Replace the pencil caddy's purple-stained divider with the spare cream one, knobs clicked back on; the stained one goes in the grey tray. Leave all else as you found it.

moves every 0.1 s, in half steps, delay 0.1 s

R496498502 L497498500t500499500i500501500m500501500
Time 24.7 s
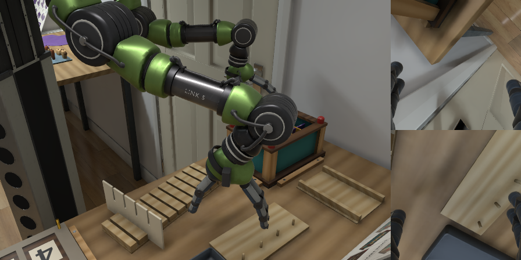C529 R515624387500600500597500475126t500425646i512574647m488574647e457538415 L548623516546588488415548522126t500575645i512426647m488426647e453562541

R513496503498502493500 L505490494497484498500t500491500i500509500m500509500
R541494506495508481500 L517476481492462491500t500488500i500512500m500512500
R574482522492518468500 L525462471486436489500t500489500i500511500m500511500
R600468544493530460500 L526452467481420488500t500489500i500511500m500511500
R608448570499540459500 L520450467478410493500t500489500i500511500m500511500
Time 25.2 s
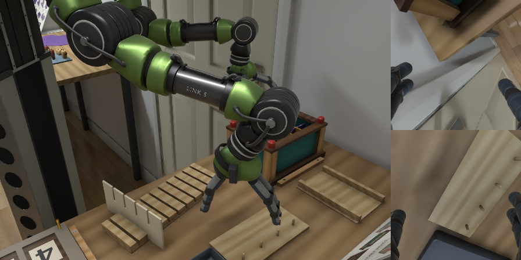C529 R523622389511599497595489469126t500425646i512574647m488574647e457538416 L551619513552585495415552500107t500563646i512438647m488438647e454562540

R604432591506546462500 L514450473476408499500t500489500i500511500m500511500
R589422607513548470500 L506452479472406504500t500489500i500511500m500511500
R576420621520544475500 L499456484471406508500t500489500i500511500m500511500
R556424634523538483500 L494458488470406510500t500489500i500511500m500511500
R535434645527530488500 L490460493469408514500t500489500i500511500m500511500
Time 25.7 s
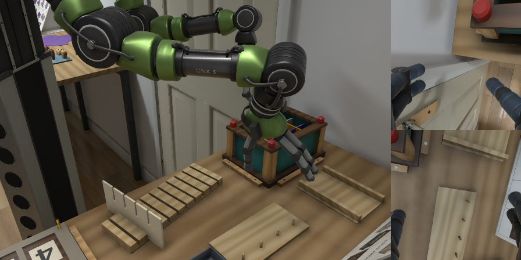C529 R545607412533594496573472438126t500425646i512574647m488574647e456543426 L554609508546587516440544433071t500545646i512456647m488456647e456560538

R517444652526522492500 L488462496468410518500t500489500i500512500m500512500
R506456656526516495500 L485462496466412522500t500488500i500512500m500512500
R494464659524512498500 L480460493465412526500t500488500i500512500m500512500
R482470658523508503500 L477458487462414529500t500487500i500513500m500513500
R469474658524504506500 L476456482462420534500t500495499i500504499m500504499
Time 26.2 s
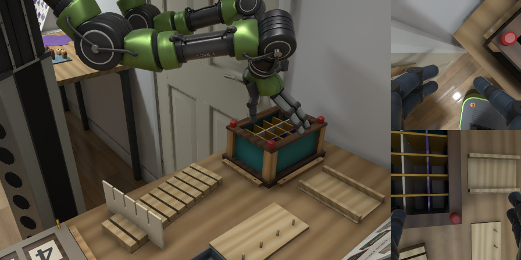C529 R547598444536593507564482425126t500425646i512574647m488574647e452548436 L550601507520597516490518402037t500527646i512473647m488473647e459560538

R462472655525502507500 L478454476462426534500t500487496i500510497m500510497
R458474639522502507500 L481462478469444527500t500496499i500503499m500503499
R460476618520502507500 Lt500489497i500509498m500509498
R469484580514500505500 L492490494492488507500t500503502i500499502m500499502
R481490544 Lt500497500i500502500m500502500
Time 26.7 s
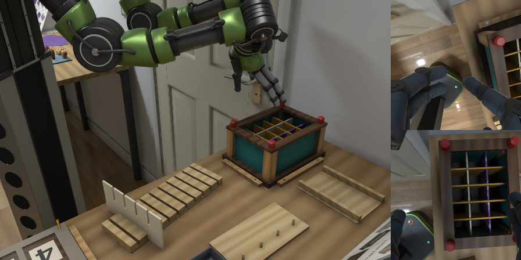C529 R539593472531593520563496422126t500425646i512574647m488574647e447551444 L547595503500600500525500403017t500517643i512482645m488482645e460559540

R491496515504500501500 Lt500506502i500497501m500497501
hold
Lt500504501i500498501m500498501
hold
hold
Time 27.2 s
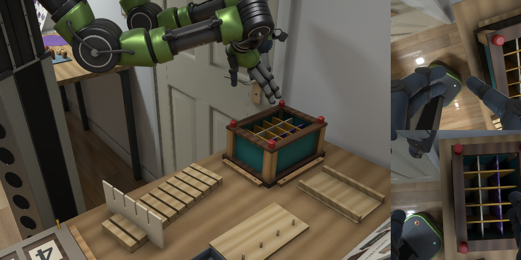C529 R539593474531593522563498422126t500425646i512574647m488574647e446552445 L547595503500600500525500403025t500522645i512479647m488479647e460559540

hold
R496498499 L496498499
L496498499
R496498499
L496498499
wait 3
L497498500 B504498498
B514495494
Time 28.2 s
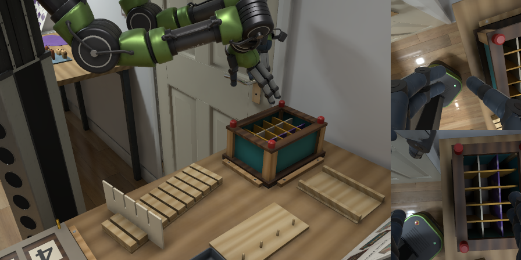C529 R538592474531593522563498422126t500425646i512574647m488574647e446552444 L546595503500600500525500403026t500522645i512479647m488479647e460559540

B526490490
B533487487
B533487487
B526490490
B514495494
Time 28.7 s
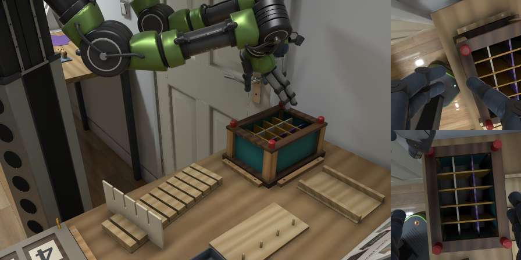C529 R548593461531593521560498420126t500425646i512574647m488574647e455552435 L558595489500600500521500402026t500522645i512479647m488479647e472559529

hold
hold
hold
hold
hold
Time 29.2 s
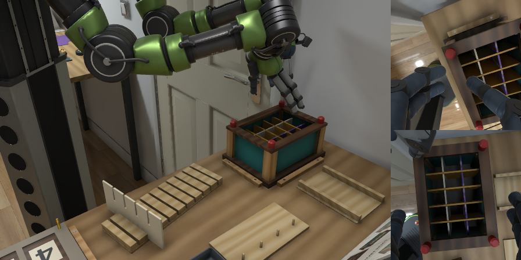C529 R548591459532593520559497420126t500425646i512574647m488574647e457552432 L558594487501600500520499402026t500522645i512479647m488479647e475559527

hold
hold
hold
hold
hold
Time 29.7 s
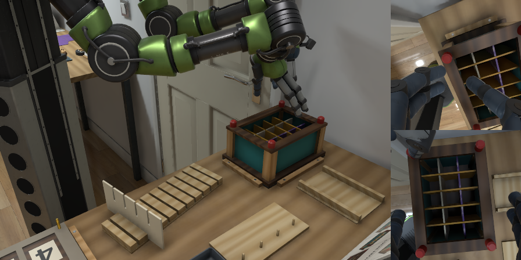C529 R551593457531593521559498419126t500425646i512574647m488574647e457552432 L561595485500600500520500402026t500522645i512479647m488479647e475559526

hold
hold
R509524505 L509514505
R514544511 L514524511
R518562519 L517532518500498500500
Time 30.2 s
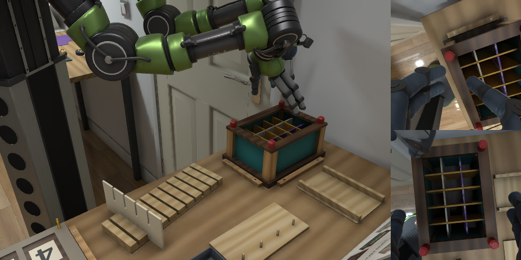C529 R551594458532593520559498419126t500425646i512574647m488574647e458551432 L561596486500600500520500402026t500522645i512479647m488479647e476559527

R517562521500498500500 L517532521
R511544516 L511524516
hold
hold
hold
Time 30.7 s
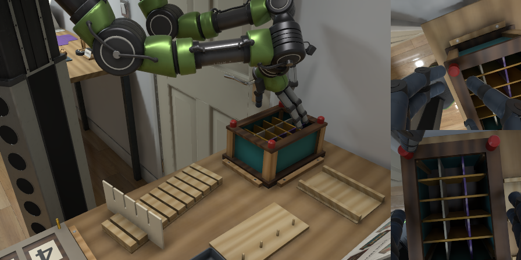C529 R554604461531593521560498420126t500425646i512574647m488574647e461549433 L564601489500600500521500402026t500522645i512479647m488479647e477559527

hold
L497498500
R498502499 L497500500
R498512499 L497514500
R498522499 L497530500
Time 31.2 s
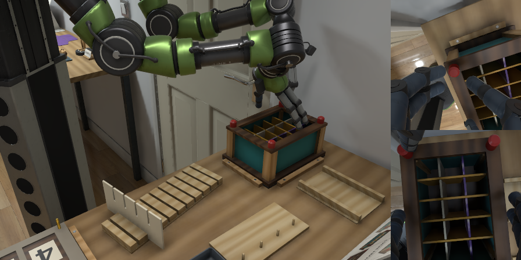C529 R554604461531593521560498420126t500425646i512574647m488574647e461549433 L564601489500600500521500402026t500522645i512479647m488479647e477559527

R497528498 L498542499
R497528498 L498542499t500496500i500505500m500505500
R497528498 L498530499t500495500
R497526500 L496516499t500495500i500505500m500505500
R496518499500502500500 Lt500495500i500506500m500506500
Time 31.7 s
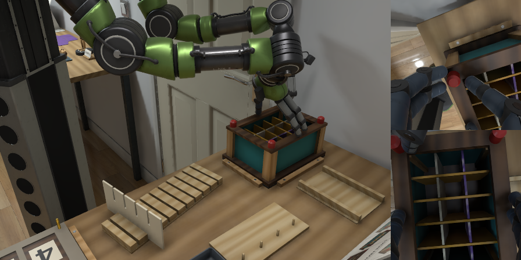C529 R554610460531593521560498420126t500425646i512574647m488574647e461549433 L564609489500600500521500402020t500519645i512482647m488482647e476559528

L497502500t500495500i500505500m500505500
R496516499 Lt500495500i500506500m500506500
Lt500497500i500501500m500506500
Lt500499499i500502499m500501499
Lt500491496i500508497m500507497
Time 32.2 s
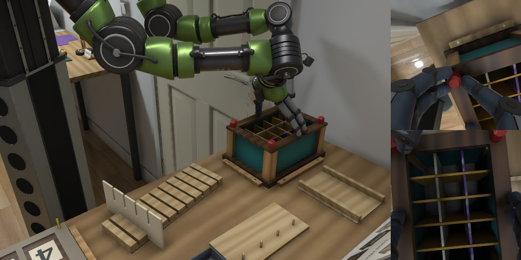C529 R555610460532593521560498420126t500424645i512574647m488574646e461549433 L563609489500600500521500402010t500514646i512487647m488488647e476559528

Rt500502501 Lt500482491i500515493m500513493
Rm500499501
Lt500484493i500513495m500512495
hold
L503496500t500484493i500513495m500512495
Rt500503501 Lm500513495
Lt500483492i500514494m500513494
Lt500481491i500515493m500515493
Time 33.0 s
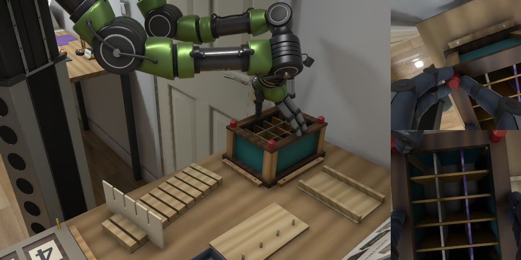C529 R555610460532593521559498420126t500424645i512574647m488575647e461549433 L563610489500600500521500402005t500512644i512489646m488490646e476559527

Lt500479489i500517492m500517492
hold
Rm500498501
Rt500503502 L503494500t500480490
L503490500
Rm500498500 L503486500
L503484500
Rt500504501 L500484500
Rm500498501 L501486498
L500486500
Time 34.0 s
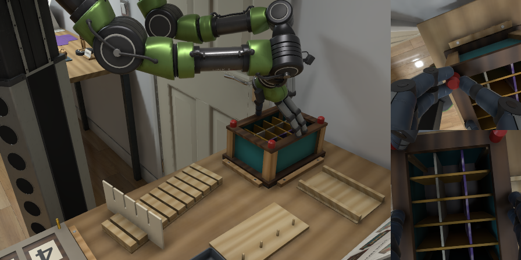C529 R555610460532593521560498420126t500424646i512574647m488574646e462549433 L564607489500600500521500402005t500511644i512489646m488490646e477559527

L500488500
Rm500497502 L498490499
L498494499
Rt500504502
hold
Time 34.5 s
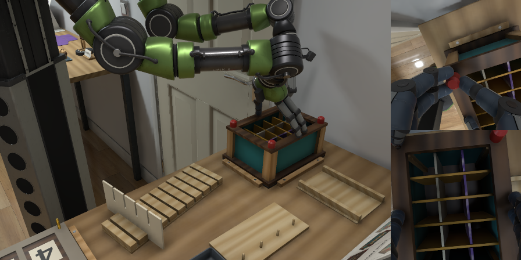C529 R555610461532593521560498420126t500424645i512574647m488575646e462549433 L564605489500600500521500402005t500511644i512489646m488490646e477558527

Rm500496501
Rt500505502
hold
Rm500496502
hold
L497500500
hold
L498502499
hold
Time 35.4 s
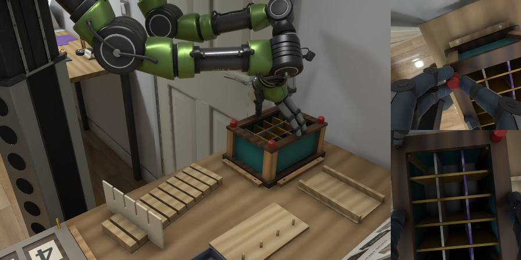C529 R555610461532593521560498420126t500425645i512574647m488575646e462549433 L564605489500600500521500402005t500511644i512489646m488490646e477559527

hold
Rm500495502
R496510499t500506503 L500494500t500483492m500516493
R496486499 L498470499t500485494i500514494m500514494
R491454495498500499500 L494446495t500487495i500513495m500513495
R472428474496500492500m500495502 L464442472503504500500t500488495i500512495m500511495
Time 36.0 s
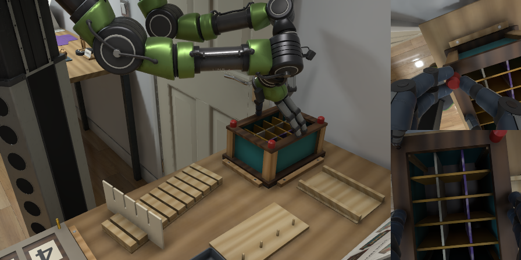C529 R554608460531593520559498420126t500429648i512574647m488572647e461549433 L564602489500600500521500402005t500512644i512489646m488490646e477559527

R446416449494500485500t500499499m500501500 L426454445503510500500t500489495i500511495
R413436416490500480500t500496498m500503499 L391478421504514501500t500489496m500510496
R392458394490500474500t500495498 L374494411504516501500t500490496i500510496m500509496
R380478380486500472500m500502499 L371508406506518499500
R381486376485500471500t500498499 L372514404506518499500
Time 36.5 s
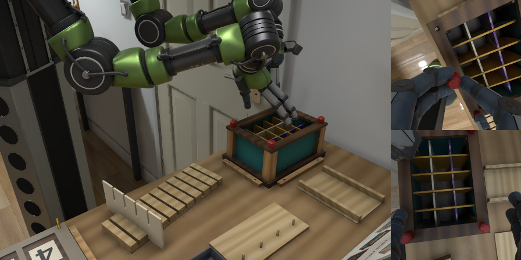C529 R539596444545588515558484420126t500425646i512574647m488573647e440561429 L544597474500600503512503401006t500512645i512489646m488490646e466563525

R383488377485500471500 L375516406504518501500t500490496i500509496
R383488377485500471500 L375516406504518501500
R382488378485500471500 L374514408504518501500
R382490378485500471500 L372514407504518501500m500508497
R382494381485500471500 L371514408504518501500
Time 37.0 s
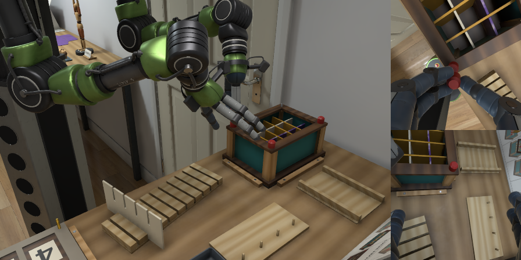C529 R516593418563578507553464423126t500425645i512574647m488574647e412568429 L519600454501600507499507400006t500512645i512489646m488490646e454565523

R390504387485500473500 L374516408503518500500
R415530414 L380532413503516500500
R446552446 L393556423502514501500
R474548475 L423592446502510501500
L455620470
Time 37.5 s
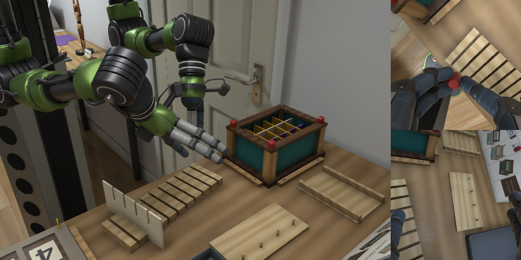C529 R500599401572570503548454425126t500425645i512574647m488574647e399568436 L495609437502599510488510401006t500512645i512489646m488490646e449565520

L480622490
L493604500
L498566503
hold
hold
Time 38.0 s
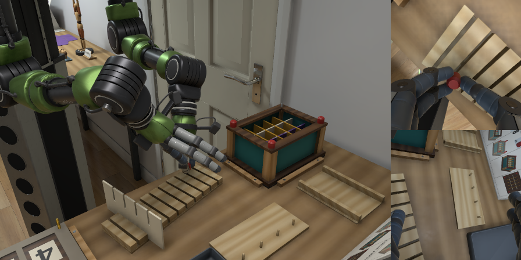C529 R500600401571570502548454425126t500425645i512574647m488574647e399568436 L493628435502599510487510401006t500512645i512489646m488490646e448566520

hold
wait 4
R499500504 L499498504
hold
hold
hold
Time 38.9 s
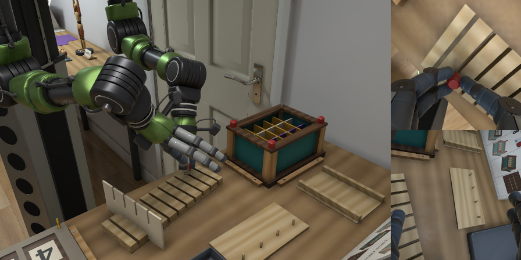C529 R500600401571570502548454425126t500425645i512574647m488574647e399568436 L493628435502600510487510401006t500512645i512489646m488490646e448566520

R499498502 L500506503493502502500
L500514503489502504500t500493497i500507497m500506497
L499514504t500498499i500502499m500502499
L499510504t500501500i500499500m500499500
Lt500502500i500498500m500498500
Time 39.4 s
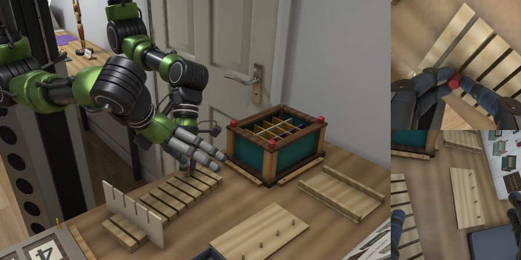C529 R500600401571570502548454425126t500425645i512574647m488574647e399568436 L493630435500600505486505401008t500514645i512488646m488489646e448566522

Lt500503500i500497500m500497500
Lt500504500i500496500m500496500
Lt500508500i500492500m500491500
Lt500506500i500494500
hold
